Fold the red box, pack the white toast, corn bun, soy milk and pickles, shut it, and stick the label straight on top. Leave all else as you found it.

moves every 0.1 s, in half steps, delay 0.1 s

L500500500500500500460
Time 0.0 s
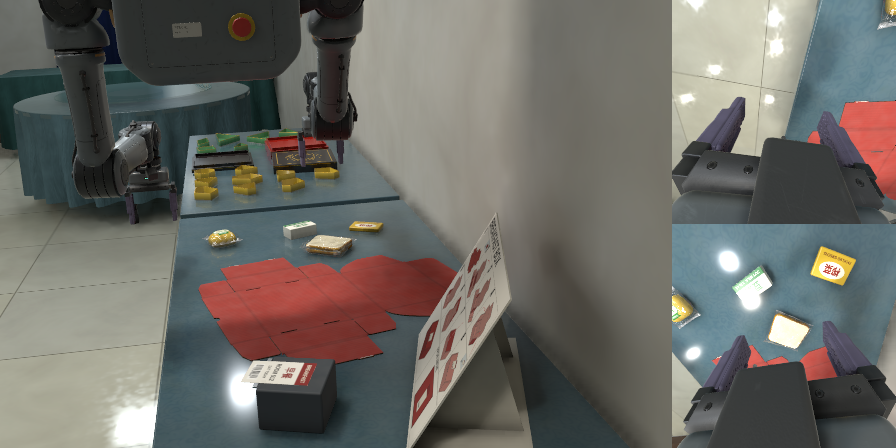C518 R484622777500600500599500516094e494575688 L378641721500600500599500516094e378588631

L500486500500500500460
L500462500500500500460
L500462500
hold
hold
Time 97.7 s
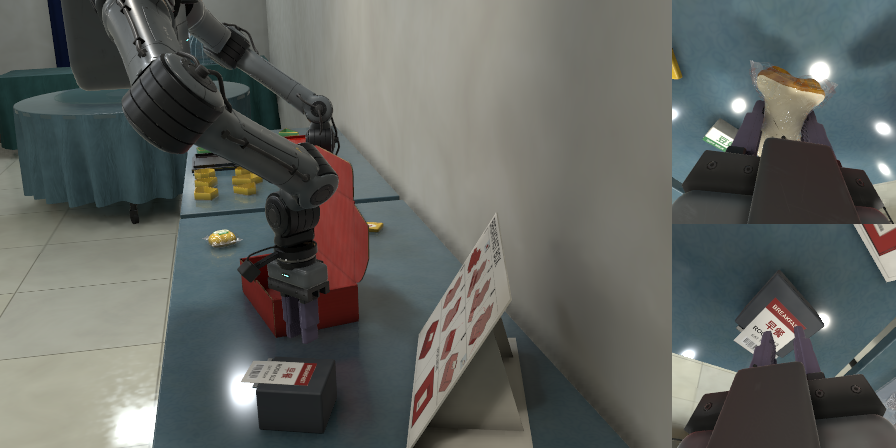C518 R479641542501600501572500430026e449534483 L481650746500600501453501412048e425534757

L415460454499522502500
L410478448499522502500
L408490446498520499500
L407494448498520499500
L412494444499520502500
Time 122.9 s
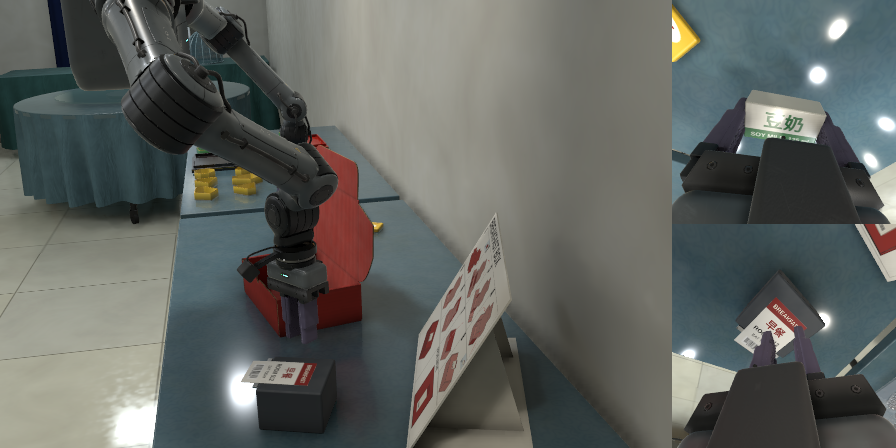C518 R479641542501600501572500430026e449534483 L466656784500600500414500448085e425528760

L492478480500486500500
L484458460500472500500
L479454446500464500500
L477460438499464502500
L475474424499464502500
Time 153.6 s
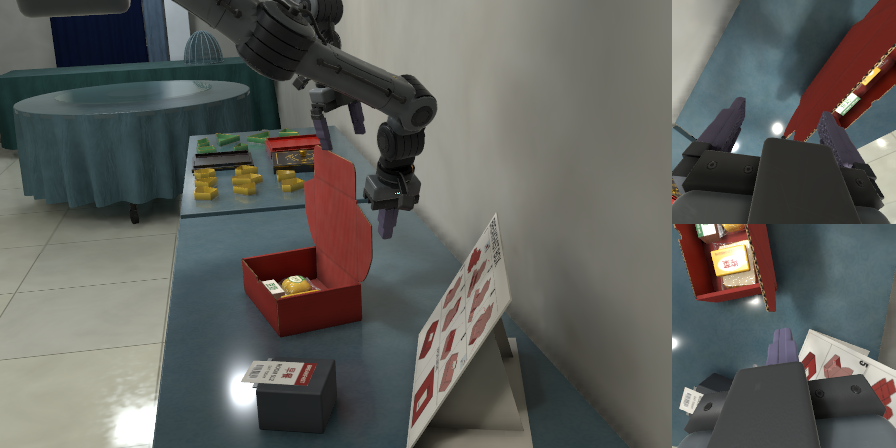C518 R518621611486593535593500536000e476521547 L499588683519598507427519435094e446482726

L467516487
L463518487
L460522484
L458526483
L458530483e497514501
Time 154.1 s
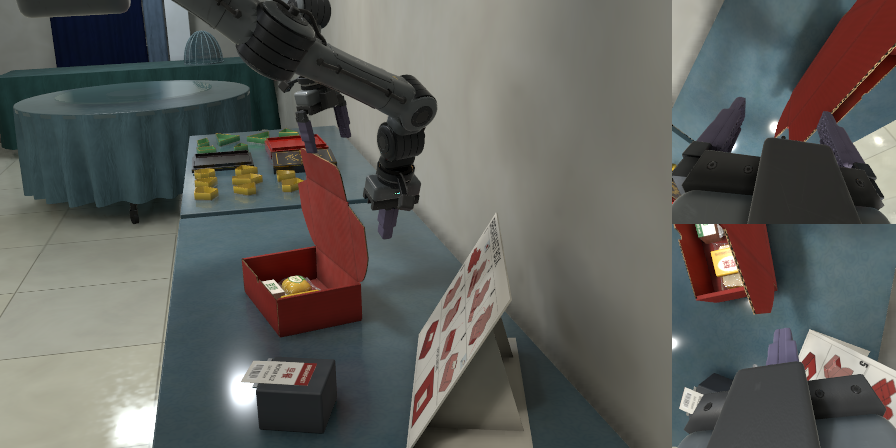C518 R518621611486593535593500537000e476521547 L491589679518598507426518435094e444483728

L465530488501498498500
L475530490501498503500
L483538493498500506500
L488546496497500508500
L492552497496500509500
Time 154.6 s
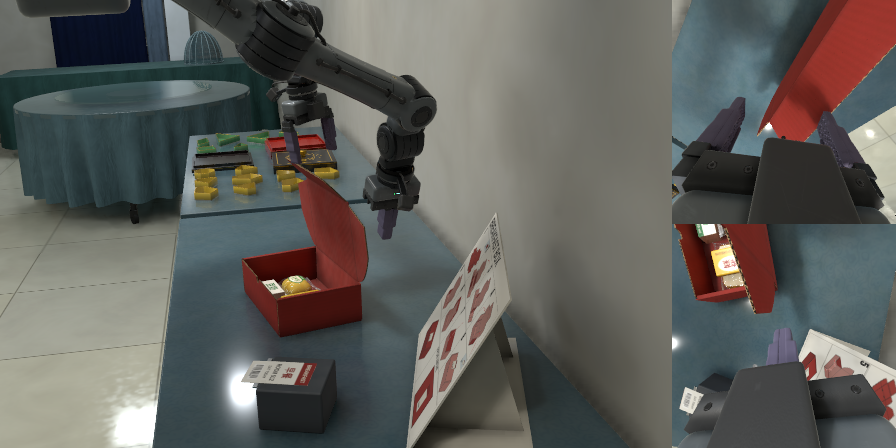C518 R518621611486593535593500536000e476521547 L483596676510599504425510434094e444487727

L500554500496500512500
L503554502496498512500
L505554503496498509494
L506550502499500504500e510522475
L504542501
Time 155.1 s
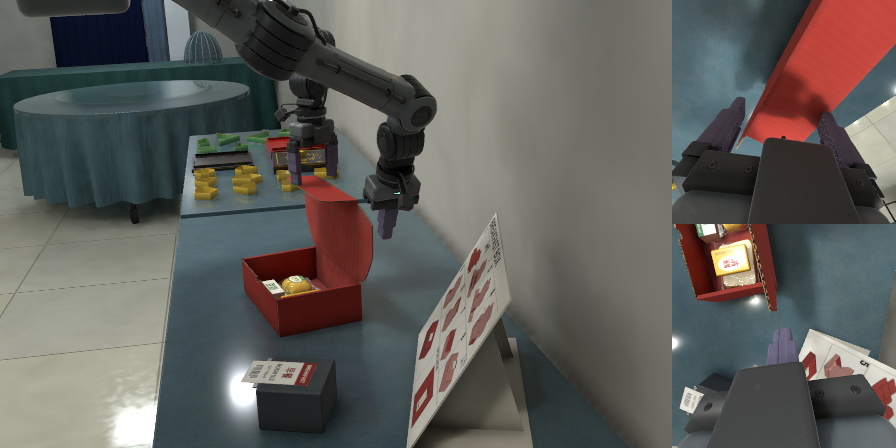C518 R518621611486593535593500536000e476521547 L483610676499600500425499434094e446495721

L504526501
hold
hold
hold
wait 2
L503518499500500500482
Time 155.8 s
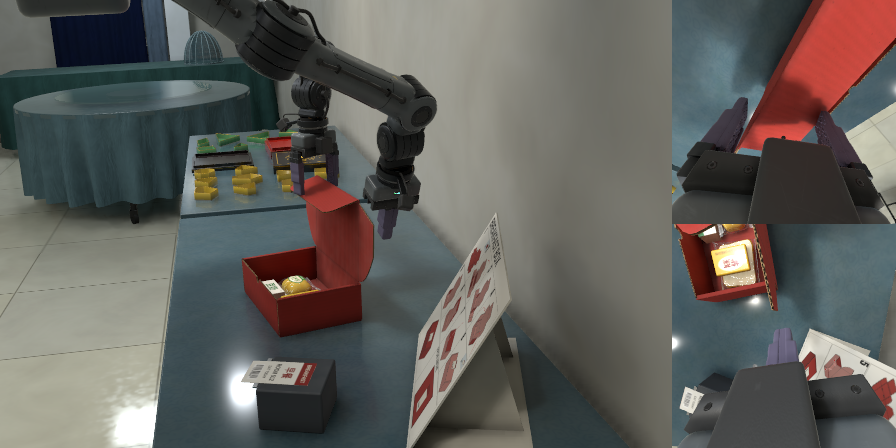C518 R518621611486593535593500536000e476521547 L483613676500600500425500434088e446497720

L507534497500500500463
L509538494501500498500
L512534494501500498460
L515526496501500498460
L516520499501498498460
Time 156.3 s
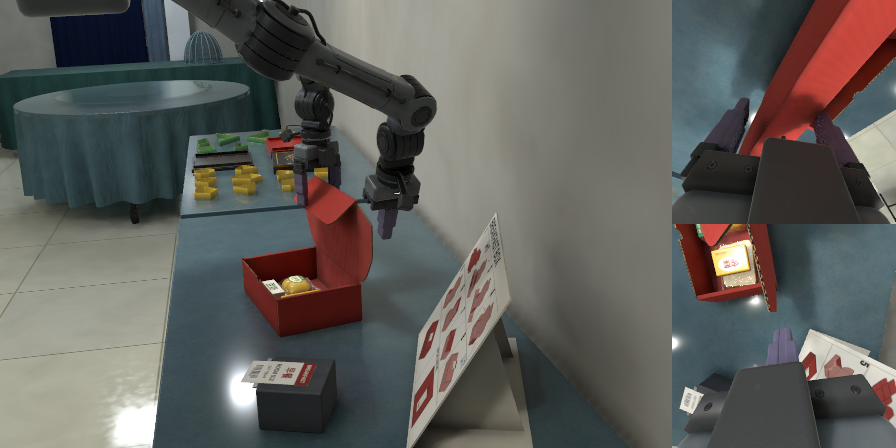C518 R518621611486593535593500536000e476521547 L485621675499600500425499434070e447502714

L512514501501498498464
L507508500501500498513
L496492502
L485474504500500500540
L484454509500500500540
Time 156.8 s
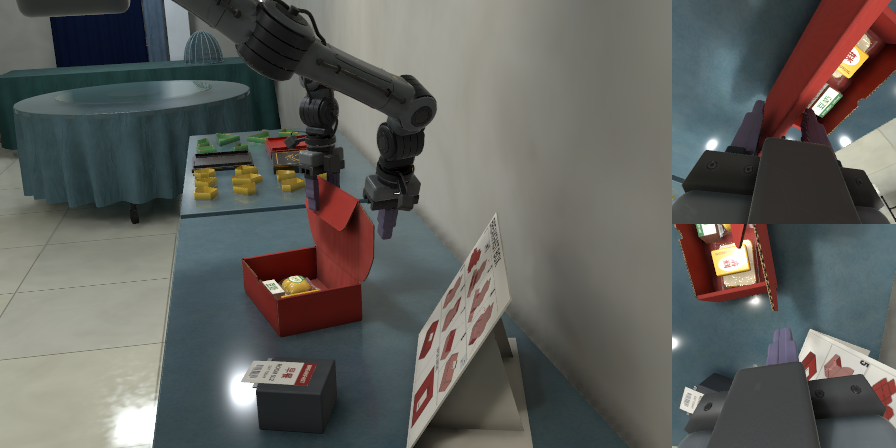C518 R518621611486593535593500536000e476521547 L487623675500600500425500434042e448503713

L487436508500500500540e495456535
L491424503500498500540e496450534
L491422506500500500460e492452536
L479440534495506497460e468458561
L467460565489512495460e440460583
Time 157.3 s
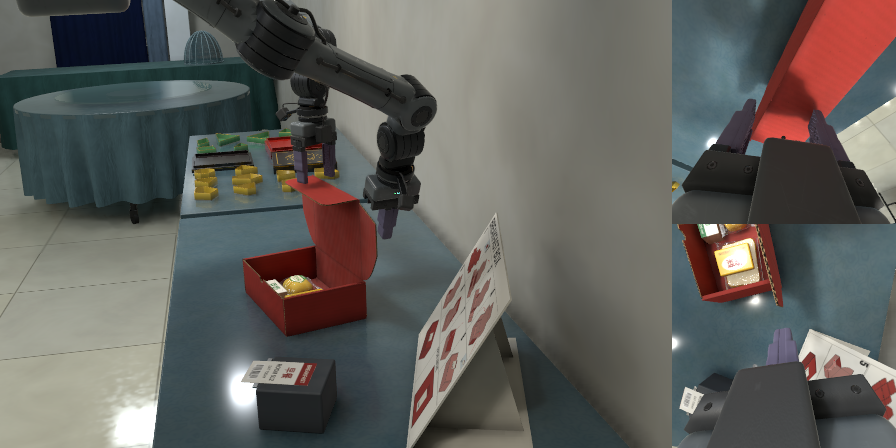C518 R518621611486593535593500537000e476521547 L483605677500600500425500434069e446492723

L465478583486514493460
L471488584486514493500
L475504585486514493460
L481516587485514490460
L483526588487514491465
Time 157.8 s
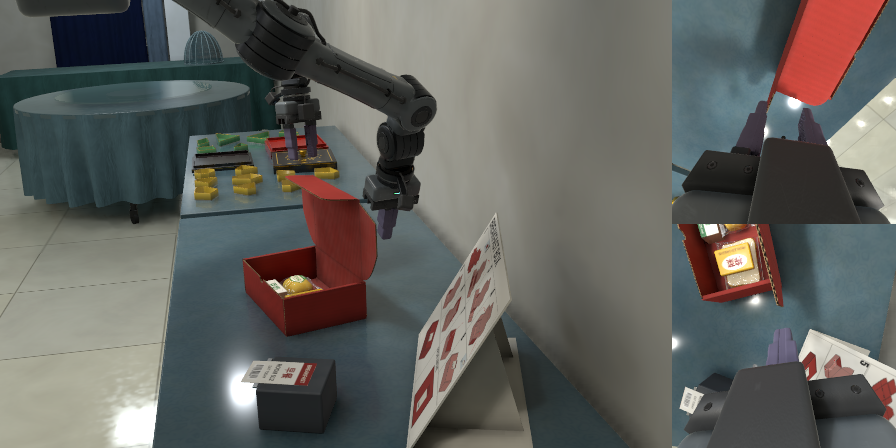C518 R518621611486593535593500536000e476521547 L475600700507599486416498445029e422485747

L484532586487514491500e450500526
L490540581485516490500
L496550570485516490500
L503570534484516491500
L512578501487514491500
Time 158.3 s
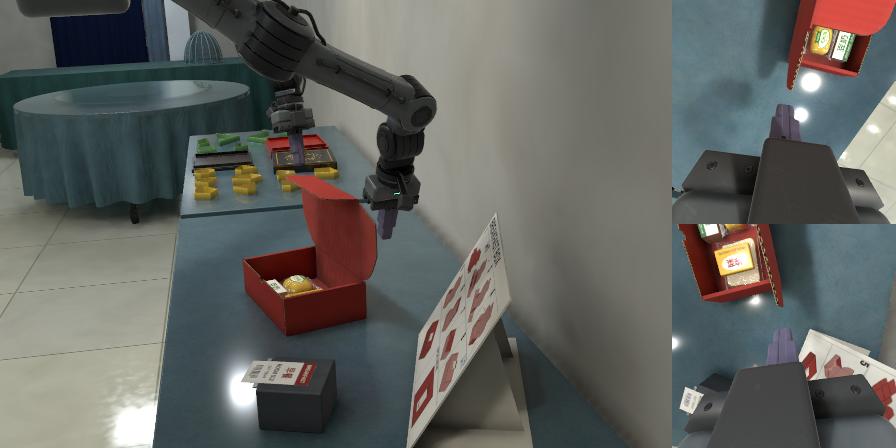C518 R518621611486593535593500536000e476521547 L472612722512595471409499458000e415491749

L511552491492508494500
hold
L502500501
hold
hold
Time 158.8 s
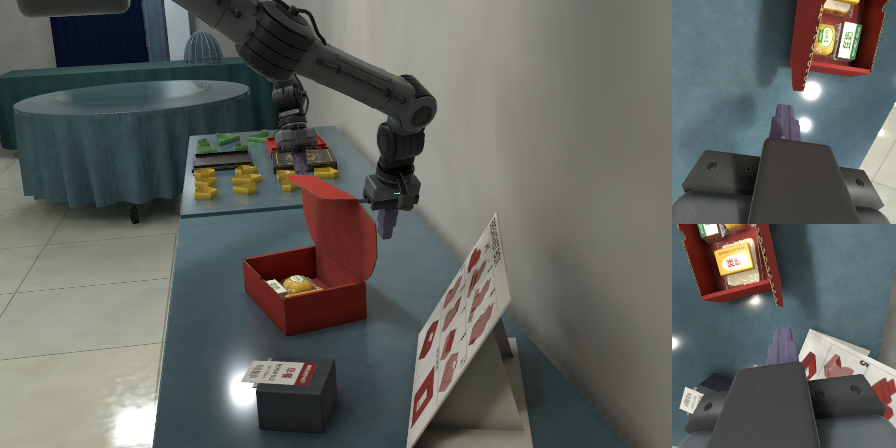C518 R518621611486593535593500537000e476521547 L474621721514593465407500464000e417496747

hold
R497500522500496500500 L495500487500496500500
R495500543500492500500 L491500474500492500500
R492500536500494500500 L493500478
R493500514 L499500484
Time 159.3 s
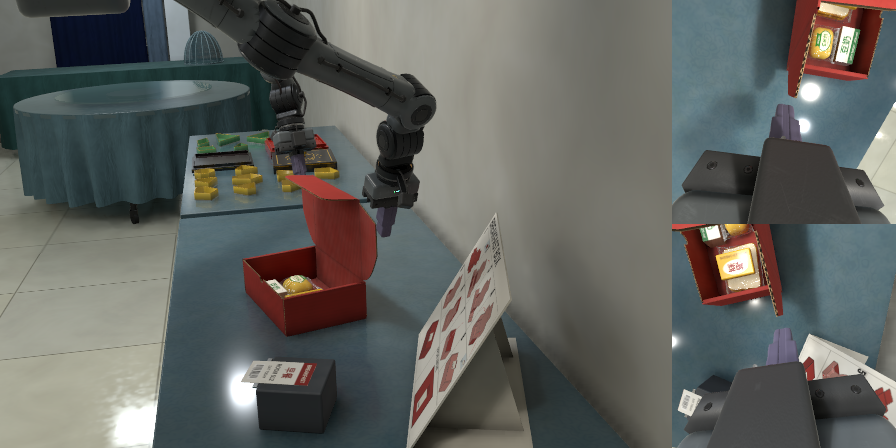C518 R517621617485593535592500540000e477521553 L473621717515593466408500460000e416496747

R489500502 L496500485
R486500500 L491500489
R482500497 L486500488
R480500498 L485500487
R473502496 L481500485
